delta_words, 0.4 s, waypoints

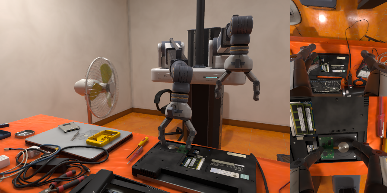R 99 305 664, -12 98 -18, -88 -2 47, 73, tips 0 -46 146, 12 41 147, -12 47 146. L 331 148 720, -1 100 -1, 87 0 -49, 110, tips 0 64 146, 12 -62 147, -12 -62 147. Camera 346, -1 20 98, 100 3 0

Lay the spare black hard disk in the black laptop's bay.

R left 1 tipaway 0 open 10t500494500i500509500m500503501 L right 0 open 1t500500500i500500500m500500500
